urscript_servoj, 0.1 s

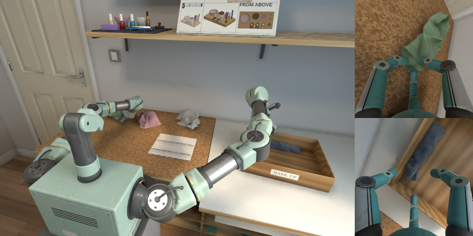R joints 119 51 -107 56 -130 99 -23, 626 -577 139, 38 -32 -87, -91 2 -41, 80, tips 0 -48 146, 41 24 146, -41 24 146. L joints 102 12 -116 49 -146 105 66, 731 295 22, 34 64 -68, 33 60 73, 28, tips 0 23 146, 19 -11 146, -19 -11 146. Torso joints 129. Base. Camera -332 -365 666, 85 22 -47, 25 -97 1
servoj([2.0826, 0.8985, -1.8680, 0.9769, -2.2628, 1.7363, -0.4092]) # right
rq_move(112) # right
set_thumb([0.000, -0.048, 0.146]) # right
set_index([0.041, 0.024, 0.146]) # right
set_middle([-0.041, 0.024, 0.146]) # right
servoj([1.7857, 0.2179, -2.0196, 0.8625, -2.5426, 1.8348, 1.1544]) # left
rq_move(204) # left
set_thumb([0.000, 0.023, 0.146]) # left
set_index([0.019, -0.011, 0.146]) # left
set_middle([-0.019, -0.011, 0.146]) # left
set_torso([0.129])
set_base([0.000, 0.000, 0.0000])

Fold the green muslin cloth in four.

set_thumb([0.000, -0.049, 0.146]) # right
set_index([0.041, 0.023, 0.146]) # right
set_middle([-0.041, 0.023, 0.146]) # right
servoj([1.7862, 0.2168, -2.0215, 0.8727, -2.5468, 1.8376, 1.1654]) # left
rq_move(217) # left
set_thumb([0.000, 0.018, 0.145]) # left
set_index([0.014, -0.008, 0.144]) # left
set_middle([-0.014, -0.008, 0.144]) # left
set_base([0.000, 0.000, -0.0001])
